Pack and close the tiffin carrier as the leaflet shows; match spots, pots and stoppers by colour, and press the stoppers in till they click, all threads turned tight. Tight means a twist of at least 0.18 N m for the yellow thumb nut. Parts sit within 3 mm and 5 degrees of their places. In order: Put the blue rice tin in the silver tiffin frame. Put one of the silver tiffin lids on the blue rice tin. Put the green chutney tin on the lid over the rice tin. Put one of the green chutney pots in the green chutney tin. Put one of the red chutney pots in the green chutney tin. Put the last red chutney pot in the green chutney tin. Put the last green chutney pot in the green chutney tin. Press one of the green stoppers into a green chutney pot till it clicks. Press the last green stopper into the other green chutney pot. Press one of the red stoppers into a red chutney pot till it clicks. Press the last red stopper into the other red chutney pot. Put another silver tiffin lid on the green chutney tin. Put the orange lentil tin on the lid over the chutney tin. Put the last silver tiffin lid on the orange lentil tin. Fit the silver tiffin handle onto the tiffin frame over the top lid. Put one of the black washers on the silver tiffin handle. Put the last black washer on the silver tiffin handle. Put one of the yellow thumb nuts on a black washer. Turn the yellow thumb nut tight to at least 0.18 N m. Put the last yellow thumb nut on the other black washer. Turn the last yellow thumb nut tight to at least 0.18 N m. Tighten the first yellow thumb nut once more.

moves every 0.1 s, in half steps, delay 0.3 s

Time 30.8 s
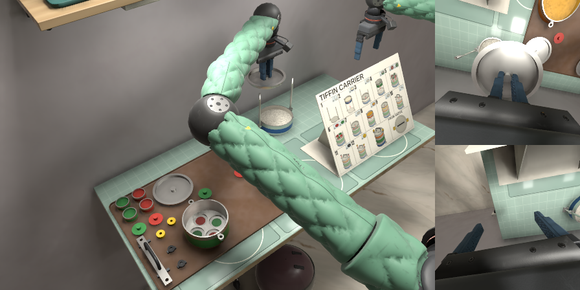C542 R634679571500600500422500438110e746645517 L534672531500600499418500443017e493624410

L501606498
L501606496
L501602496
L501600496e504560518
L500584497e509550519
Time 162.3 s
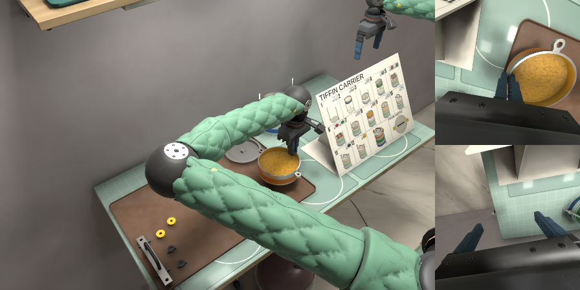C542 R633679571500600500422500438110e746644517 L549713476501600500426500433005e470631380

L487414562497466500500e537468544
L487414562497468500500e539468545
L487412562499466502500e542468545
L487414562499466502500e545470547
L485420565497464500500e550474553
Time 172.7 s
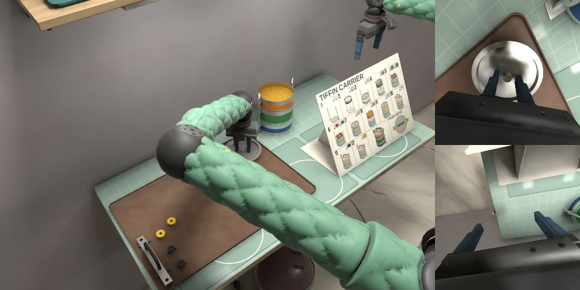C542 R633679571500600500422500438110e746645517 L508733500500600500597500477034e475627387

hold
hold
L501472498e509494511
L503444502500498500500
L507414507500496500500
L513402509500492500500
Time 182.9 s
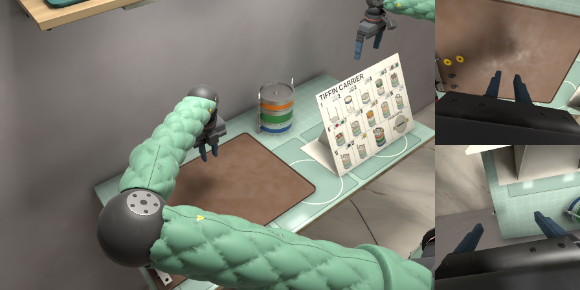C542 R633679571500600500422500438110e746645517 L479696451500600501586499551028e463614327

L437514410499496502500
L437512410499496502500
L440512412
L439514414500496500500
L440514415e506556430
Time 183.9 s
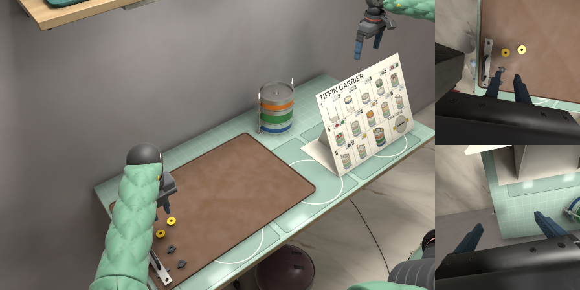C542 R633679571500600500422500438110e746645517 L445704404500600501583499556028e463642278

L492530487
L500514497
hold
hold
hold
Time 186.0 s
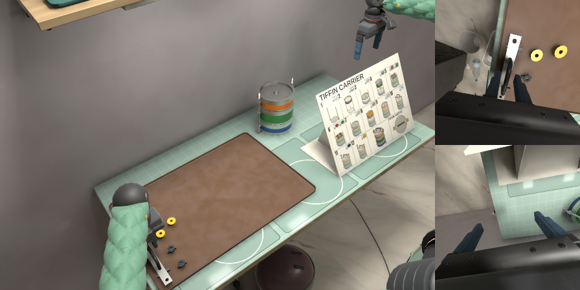C542 R633679571500600500422500438110e746645517 L436723392500600500582500558028e465650269

hold
hold
hold
hold
hold
L509474509500502500500
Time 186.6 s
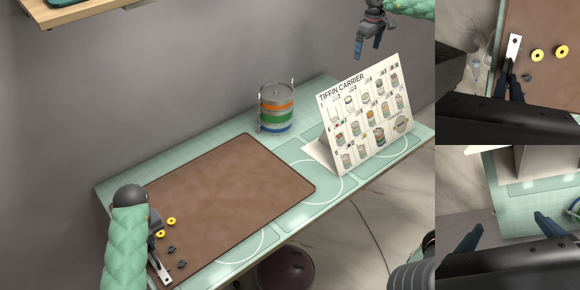C542 R633679571500600500422500438110e746645517 L436724392500600500582500558009e465652269

L519450521500506500500
L537442544500514500500
L554448566500522500500
L563458580500526500500
L566466582500526500500e478460585
L566468580500526500500e481458588
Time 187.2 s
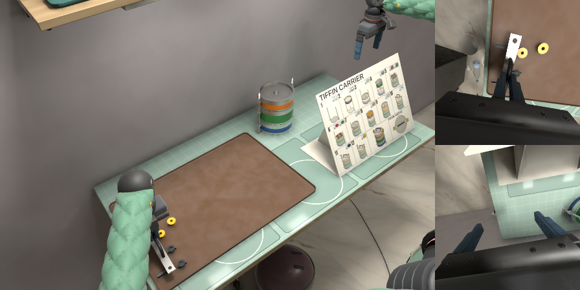C542 R633679571500600500422500438110e746645517 L441715399500600501586500551009e464649272

L564468578501526498500e484462594
L564468578501526498500e487466594
L565468581500526500500e489468598
L563468580502526501500e493470596
L563468580503526500500e497468596
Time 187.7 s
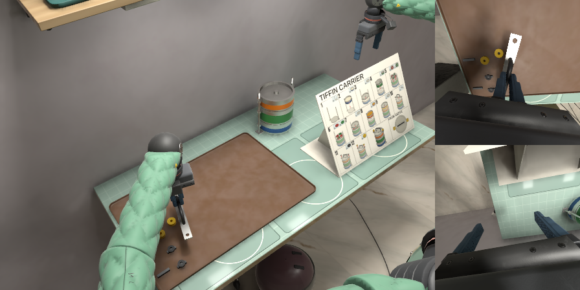C542 R633679571500600500422500438110e746645517 L459706422500600500596500528009e459639293

L563470577501526498500
L563468580500526500500
L566468582500526500500
L564470578500526500500e511478604
L563470577502526501500e516474601
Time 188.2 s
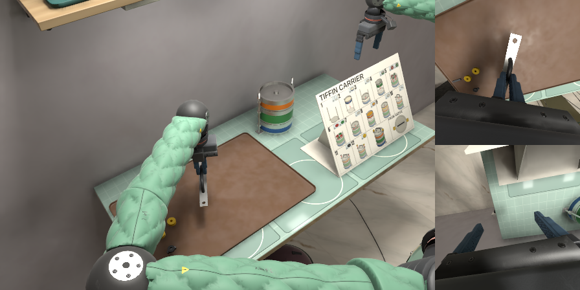C542 R633679571500600500422500438110e746645517 L474699442500600501600500506009e457630316

L561468579503526500500
L561468579501526498500
L563470577500524500500
L566468580502526501500e532486607
L563468580502526501500e536486605
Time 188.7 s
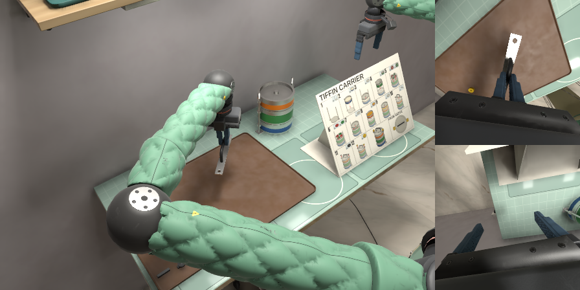C542 R633679571500600500422500438110e746645517 L494691467500600500598500478009e461623342

L561468579500526500500e538492601
L564470578501526498500e541496601
L563470577503526500500e545498599
L563466580502526501500e551498601
L561468579502526501500e553502600
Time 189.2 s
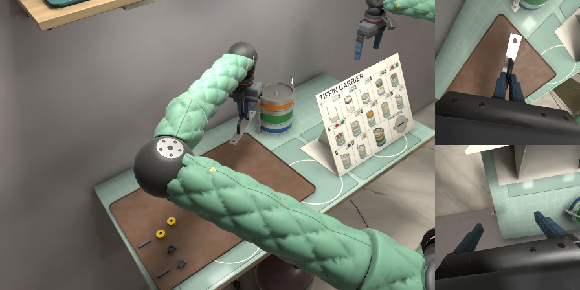C542 R633679571500600500422500438110e746645517 L512683490500600500589500455009e469619368

L563468577502526501500e557504598
L563468577500526500500e561506596
L563470577500526500500e567508595
L561470579503526500500e571510593
L563472577503526500500
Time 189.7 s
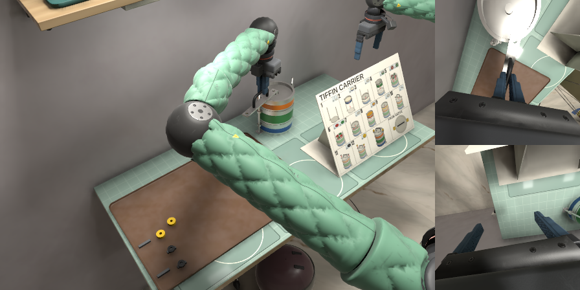C542 R633679571500600500422500438110e746644517 L529675513500600500575500434009e482616391

L555486567502522501500
L545502554502518501500
L527514532
L509518509500504500500
L500514500
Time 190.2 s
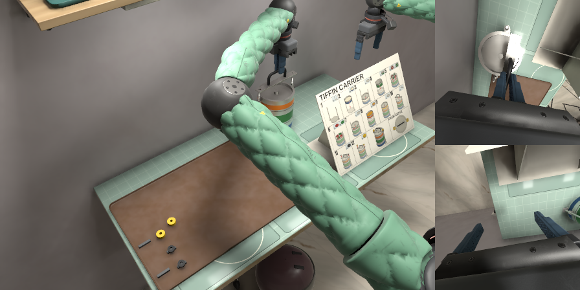C542 R633679571500600500422500438110e746645517 L545671534500600500558500418009e499617413

L500506497
hold
hold
hold
hold
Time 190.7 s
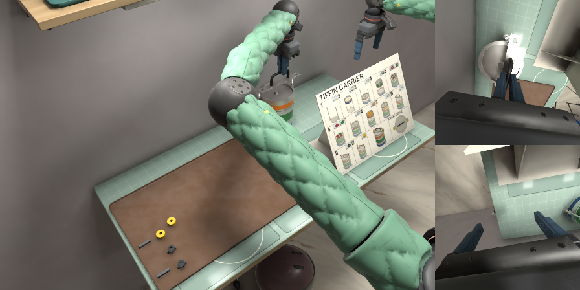C542 R633679571500600500422500438110e746644517 L548675538500600500555500416009e503620418

hold
hold
L499496494
L497496493
hold
hold
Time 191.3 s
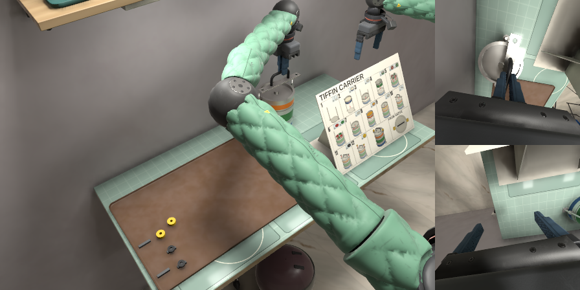C542 R633679571500600500422500438110e746645517 L548675538500600500555500417009e503620418

hold
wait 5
L492504511503500500500
L485512524
L489516519
L494514508
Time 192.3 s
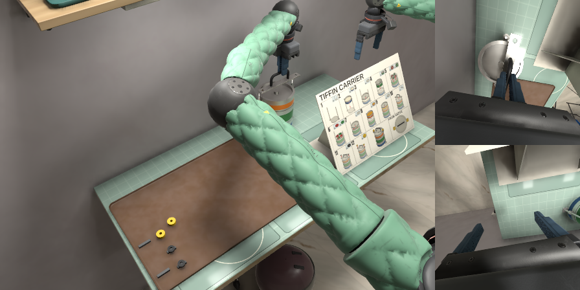C542 R633679571500600500422500438110e746645517 L547675538500600501555500417009e502620417

L497510500
L498506496
L499502494
hold
hold
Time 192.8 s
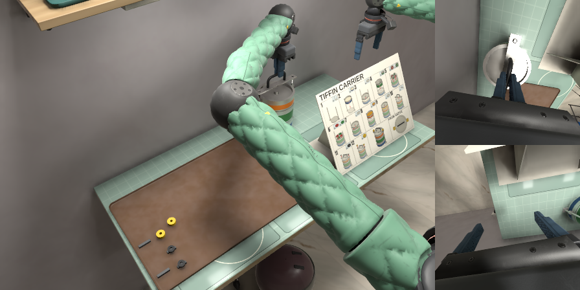C542 R633679571500600500422500438110e746645517 L545679542501600501555501417009e504623420

hold
hold
hold
L501496498
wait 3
L501508496
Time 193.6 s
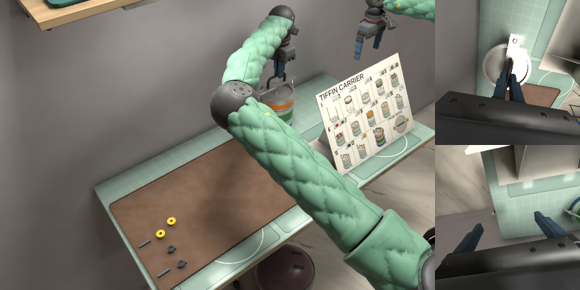C542 R633679571500600500422500438110e746645517 L545680542501600501555501417009e503624420

L501518496
L500518497
L500510497
L501506496
L501504496
hold
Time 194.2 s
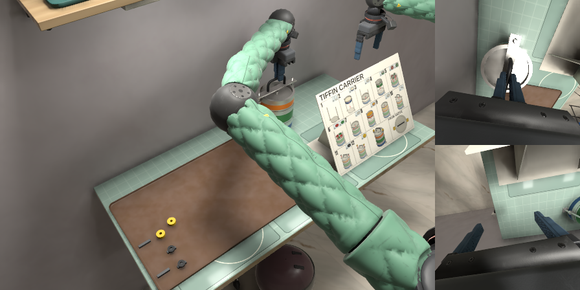C542 R633679571500600500422500438110e746645517 L545684542500600501555501417009e503625420

hold
L500498497500500500513
hold
hold
hold
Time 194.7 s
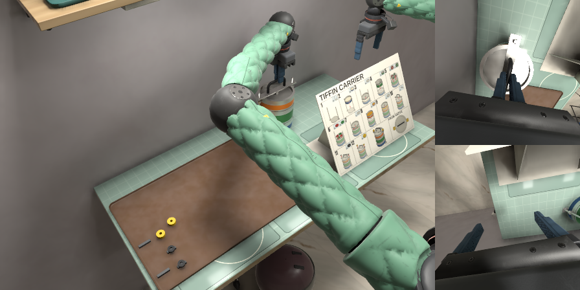C542 R633679571500600500422500438110e746645517 L545685542500600501555501416009e503626420

L500490497
L497466493
L493442485e510480500
L476448458
L454466430
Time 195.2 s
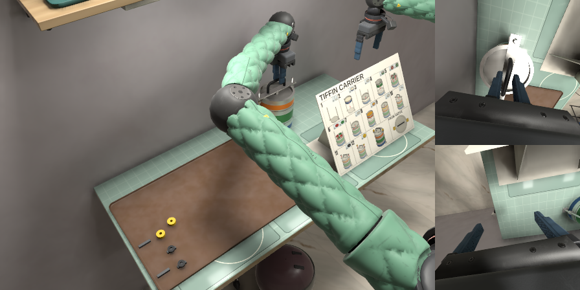C542 R633679571500600500422500438110e746645517 L545685542500600501555501416022e503626420

L443494415
L438510408
L439524407e439514434
L442526409500500500514e443514432
L442524406e444518427
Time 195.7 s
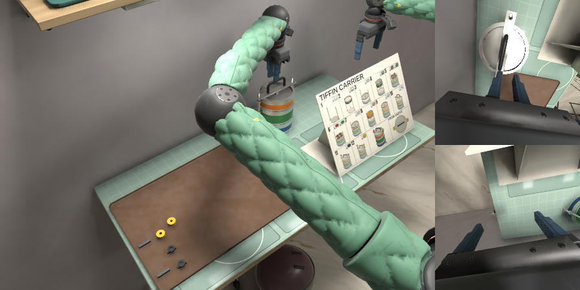C542 R633679571500600500422500438110e746644517 L537676529500600502555501417022e493620408

L441524408498498499500e448522428
L439524410e453524429
L439526407e455524426
L441526408e459524424
L441524408e462526423
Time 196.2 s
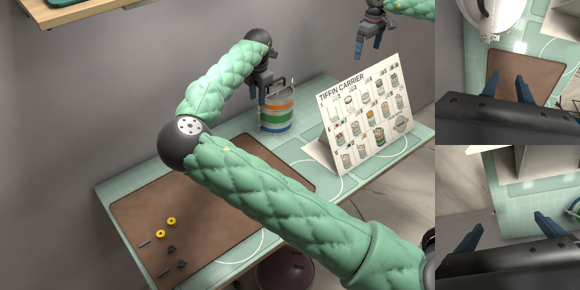C542 R634679571500600500422500438110e746645517 L521683504500600502555502417036e475622384

L442522409e466526424
L439524407e468526418
L441524408e473528418
L441524408e477528419
L441526408e481528417
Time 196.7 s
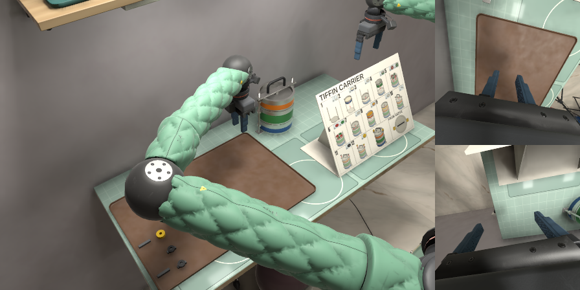C542 R633679571500600500422500438110e746645517 L504691480500600502556501417036e463627358

L441524411500498500500e486526421
L441524411
L441524408
L442526409
L441526408497498500500e498532417
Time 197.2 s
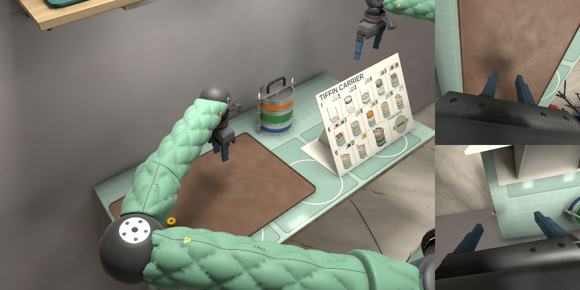C542 R633679571500600500422500438110e746645517 L488698455500600502556501417036e457633331

L441524411e503524421
L440524410e506528416
L439526407e510530414
L441524408
L441526408
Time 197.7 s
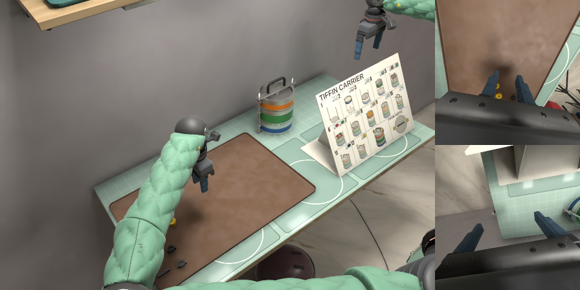C542 R633679571500600500422500438110e746645517 L472705431500600501557501418036e456641304

L443528412
L453536424
L462544440
L479540468e504512488
L492532487e499498502
